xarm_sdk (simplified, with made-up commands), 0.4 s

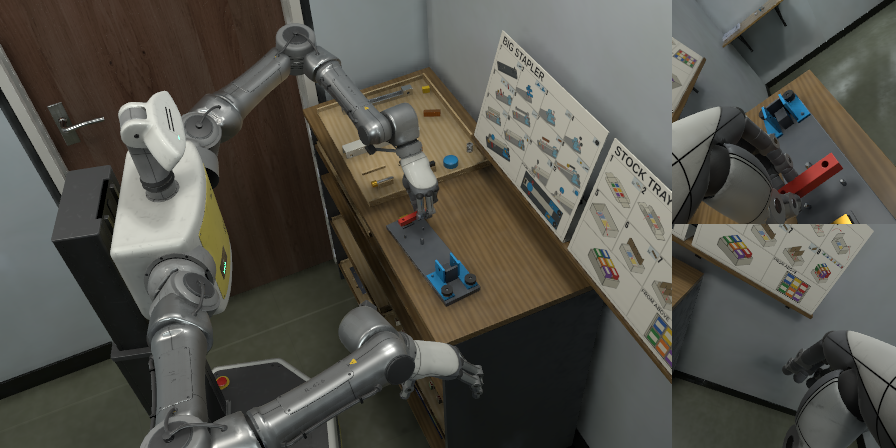R 532 -421 254, 0 0 -100, 100 -1 0, 104, tips 9 -10 133, 25 112 135, 7 113 135, -11 113 131. L 588 170 84, 0 -3 -100, -34 94 -3, 8, tips 17 -39 134, 25 -64 135, 6 -63 135, -11 -47 60. Base. Camera 442 -1109 1428, -3 69 -72, 99 -9 -13
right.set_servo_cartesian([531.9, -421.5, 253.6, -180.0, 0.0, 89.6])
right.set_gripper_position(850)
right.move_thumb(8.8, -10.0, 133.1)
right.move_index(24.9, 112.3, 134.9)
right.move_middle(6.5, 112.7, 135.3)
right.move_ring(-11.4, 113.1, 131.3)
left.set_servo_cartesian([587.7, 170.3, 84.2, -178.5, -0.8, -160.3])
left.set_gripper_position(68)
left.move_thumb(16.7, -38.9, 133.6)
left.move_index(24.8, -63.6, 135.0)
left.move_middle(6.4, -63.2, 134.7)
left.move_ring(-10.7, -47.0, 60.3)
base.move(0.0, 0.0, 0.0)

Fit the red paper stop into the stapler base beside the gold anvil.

right.set_servo_cartesian([532.0, -421.3, 253.5, -180.0, 0.0, 89.6])
left.set_servo_cartesian([587.5, 166.7, 53.5, -178.6, -1.0, -161.3])
left.set_gripper_position(0)
left.move_thumb(14.2, -63.9, 122.6)
left.move_index(22.8, -50.7, 130.1)
left.move_middle(6.0, -52.0, 129.3)
left.move_ring(-10.6, -46.4, 60.4)
